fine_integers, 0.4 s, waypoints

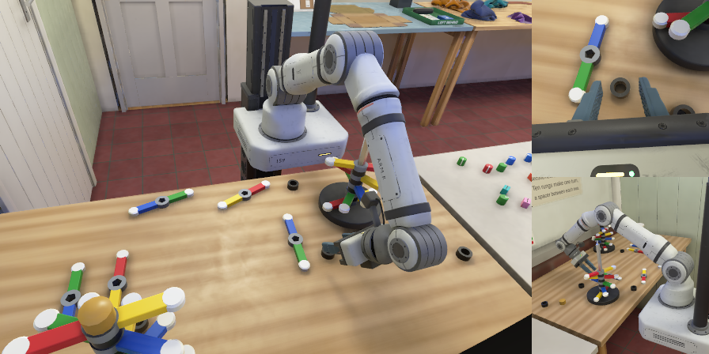R 570 -51 945, -69 -14 -71, -21 98 1, 47. Base. Camera 983 -379 1522, -73 26 -63, 30 95 5
56969,-5135,94492,2492,-23477,943,4653,0,0,0

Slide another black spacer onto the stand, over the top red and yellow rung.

56957,-5368,94361,2407,-23487,928,4653,3,1,0
